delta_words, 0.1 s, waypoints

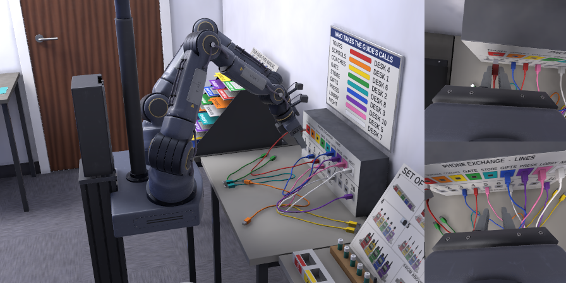R 291 748 1659, 49 86 11, 23 0 -97, 28. L 313 775 1859, 49 86 11, 23 -1 -97, 14. Base. Camera 938, -1 40 91, 100 3 0

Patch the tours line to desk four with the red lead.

R right 0 cw 1 L right 4 away 1 tipaway 0 close 14 B500500500
